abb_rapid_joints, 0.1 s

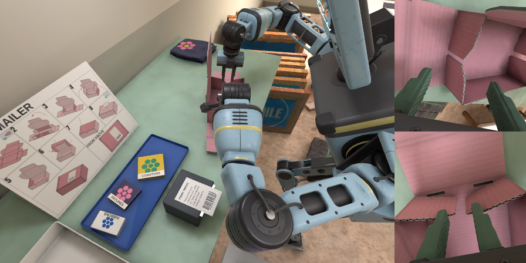R joints 144 47 -99 105 -77 90 -42, 516 -230 78, 1 1 -100, -99 -17 -1, 30. L joints 134 40 -84 117 102 -62 87, 467 33 114, 9 -56 -83, 12 -82 56, 70. Torso joints 264. Base. Camera 423 593 641, 19 -63 -75, -96 -27 -2
T_ROB_R: MoveAbsJ [144.3,47.1,-99.5,105.5,-76.9,89.8,-42.5], vmax, fine, tool0;
T_ROB_R: g_MoveTo 29.5;
T_ROB_L: MoveAbsJ [134.2,39.6,-84.4,117.2,102.3,-62.4,87.0], vmax, fine, tool0;
T_ROB_L: g_MoveTo 69.9;
Set_torso [264.1];
Set_base [0.0,0.0,0.0];

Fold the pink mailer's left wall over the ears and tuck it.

T_ROB_R: MoveAbsJ [143.3,47.2,-100.2,105.4,-77.5,89.3,-42.9], vmax, fine, tool0;
T_ROB_R: g_MoveTo 31.0;
T_ROB_L: MoveAbsJ [132.7,37.2,-86.3,116.6,99.2,-57.6,88.4], vmax, fine, tool0;
Set_base [-0.1,0.1,0.0];
